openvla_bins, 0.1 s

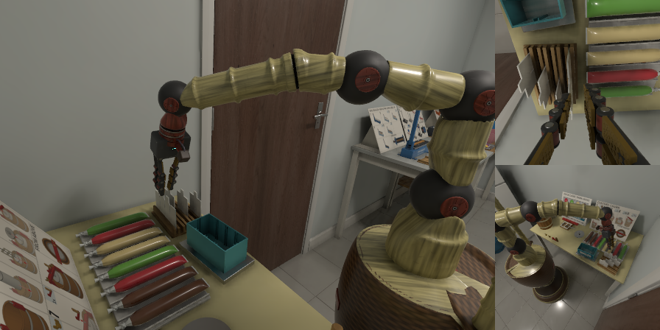R -241 58 812, -26 78 57, -77 19 -61, 20. Base. Camera 540, 7 -93 -37

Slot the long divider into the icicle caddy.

128 135 137 128 128 128 39 128 128 128
